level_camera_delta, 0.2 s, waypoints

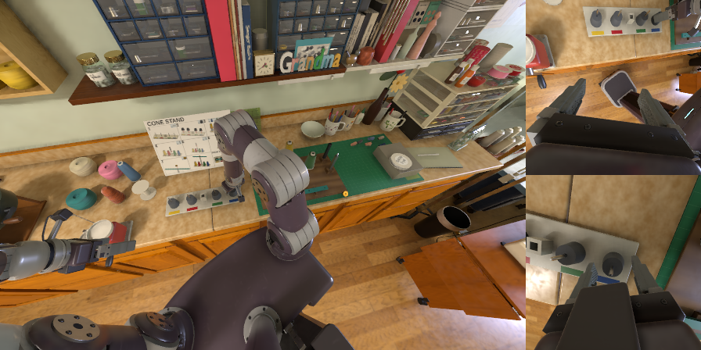R -151 771 435, -19 95 24, 79 0 61, 64. L -433 548 119, 25 90 36, 97 -22 -12, 94. Base. Head -38 56. Camera 826, 0 83 56, 100 0 0

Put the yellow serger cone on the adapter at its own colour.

R514457511500499500500 L500500499500500500500 B500500500
